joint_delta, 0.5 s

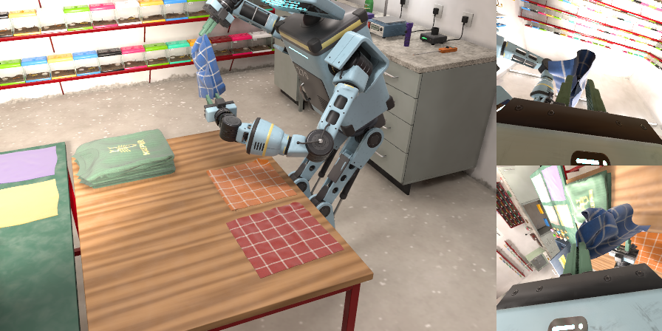R joints 142 26 -78 104 76 -90 -14, 535 -53 1249, 71 14 -69, -70 0 -72, 3. L joints 68 30 -40 86 141 -56 -80, 543 48 1033, -1 -98 19, 100 -1 -1, 26. Torso joints 417. Base. Camera 998 1635 1693, -30 -81 -50, -93 36 -2

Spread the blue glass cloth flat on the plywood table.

R500500500501499500501497 L505505489499514504488486 B500500500
